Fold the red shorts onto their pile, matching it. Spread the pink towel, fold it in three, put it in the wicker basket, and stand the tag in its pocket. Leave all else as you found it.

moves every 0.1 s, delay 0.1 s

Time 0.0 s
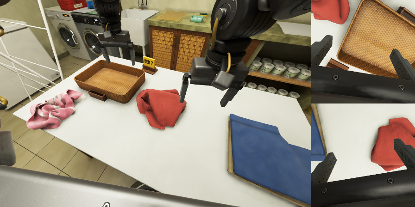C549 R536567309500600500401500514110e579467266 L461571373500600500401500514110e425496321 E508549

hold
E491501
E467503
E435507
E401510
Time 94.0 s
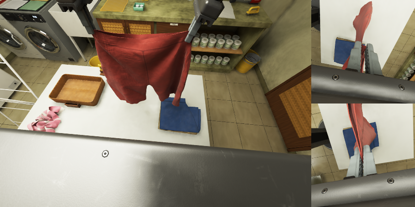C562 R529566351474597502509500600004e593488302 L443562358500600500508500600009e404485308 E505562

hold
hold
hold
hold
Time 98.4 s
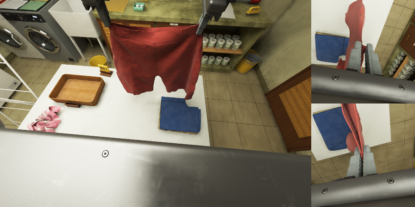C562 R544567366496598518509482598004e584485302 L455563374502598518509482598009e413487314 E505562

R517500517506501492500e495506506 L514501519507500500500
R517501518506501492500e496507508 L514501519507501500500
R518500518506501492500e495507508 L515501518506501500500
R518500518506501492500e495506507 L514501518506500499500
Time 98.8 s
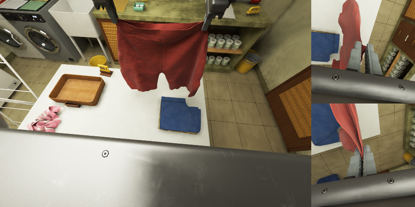C562 R550567372506597525508475596004e582487304 L460564381502597525509474596009e417489317 E505562

R517500517506501491500e493505505 L514501519507500499500
R517499517507501491500e494506506 L514500519507500499500
R516500517506501492500e496509507 L514500518507500500500
R517500518506501492500e496508507 L514500518507500500500
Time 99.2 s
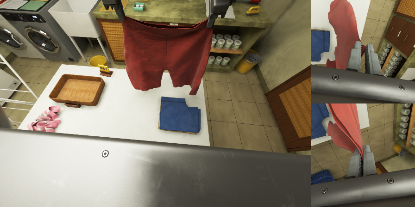C562 R557568380518593533506465594004e579490307 L466565389504594535509465593009e422491319 E505562

R517500517506501492500 L514500517506500500500
R512499511 L509500512504500499500
hold
L499499500501500500500
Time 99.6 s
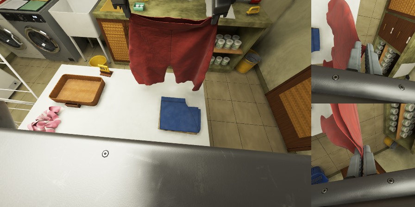C562 R563568386527588539504459591004e578492309 L472565395504591541509458590009e426493322 E505562

hold
L499499498
hold
hold
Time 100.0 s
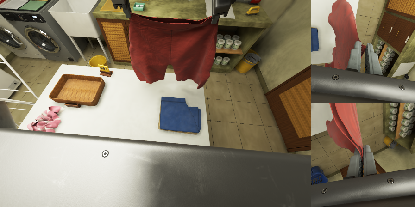C562 R564568387527588539504458591004e578492310 L472565396504591542509458590009e427493322 E505562

hold
hold
hold
hold
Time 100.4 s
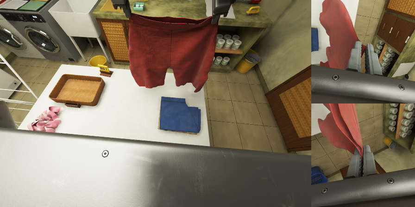C562 R563568387527588539504458591004e578492309 L472565396504591542509458590009e426493322 E505562

hold
hold
hold
hold
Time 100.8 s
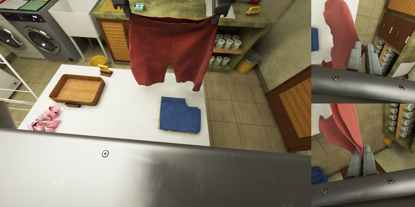C562 R563568387527588539504458591004e578492309 L472565396504591542509458590009e426493322 E505562

hold
hold
hold
hold
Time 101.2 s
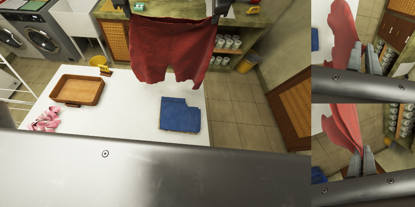C562 R563568387527588539504458591004e578492309 L472565396504591542509458590009e426493322 E505562

hold
hold
hold
hold
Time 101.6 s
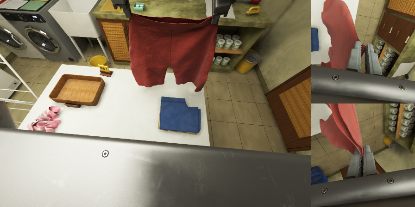C562 R563568387527588539504458591004e578492309 L472565396504591542509458590009e426493322 E505562

hold
hold
hold
hold
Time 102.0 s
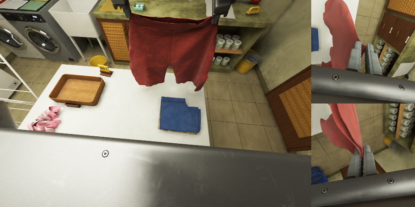C562 R563568387527588539504458591004e578492309 L472565396504591542509458590009e426493322 E505562

hold
hold
hold
hold
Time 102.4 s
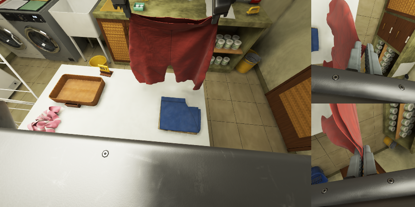C562 R563568387527588539504458591004e578492309 L472565396504591542509458590009e426493322 E505562

hold
hold
hold
hold
